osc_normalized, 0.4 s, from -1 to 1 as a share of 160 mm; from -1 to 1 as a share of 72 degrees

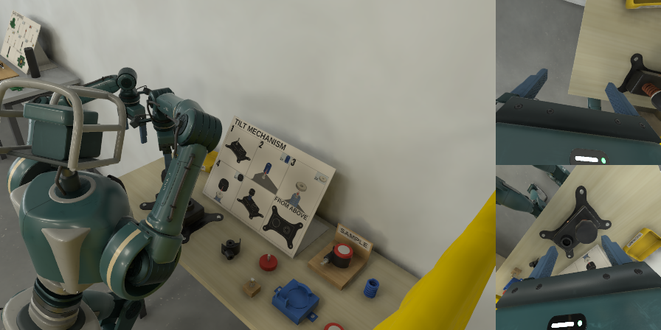R 363 67 203, 0 0 -100, 59 81 0, 83. L 430 325 164, 0 0 -100, -10 -100 0, 110. Base. Camera -284 -748 926, 64 50 -58, 64 -77 5

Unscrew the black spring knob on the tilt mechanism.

[0.079, 0.050, -0.053, -0.001, 0.005, -0.478, -0.45, 0.000, 0.000, 0.000, 0.000, 0.000, 0.000, -1.00, 0.000, 0.000, 0.000]
